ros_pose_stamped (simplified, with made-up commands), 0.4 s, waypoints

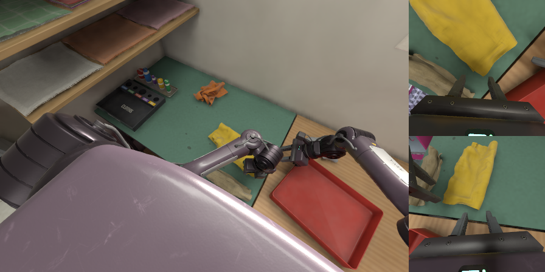R 550 -63 69, -13 57 -81, 98 22 0, 42. L 415 -4 58, 6 4 -100, 54 -84 0, 52. Base. Head 35 59. Camera 112 37 754, 41 29 -86, 57 -82 0
right_pose: {position: {x: 0.5498, y: -0.0634, z: 0.0695}, orientation: {x: -0.594, y: -0.743, z: -0.193, w: 0.242}}
right_gripper: {position: 0.0416}
left_pose: {position: {x: 0.4149, y: -0.0036, z: 0.0581}, orientation: {x: -0.959, y: -0.282, z: -0.036, w: 0.011}}
left_gripper: {position: 0.0519}
base: {forward: 0.0000, left: 0.0000, turn_left: 0.000}
head: {pan: 0.608, tilt: 1.037}

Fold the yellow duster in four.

right_pose: {position: {x: 0.5500, y: -0.0469, z: 0.0567}, orientation: {x: -0.601, y: -0.737, z: -0.194, w: 0.242}}
left_pose: {position: {x: 0.4172, y: -0.0138, z: 0.0317}, orientation: {x: -0.966, y: -0.259, z: 0.006, w: -0.001}}
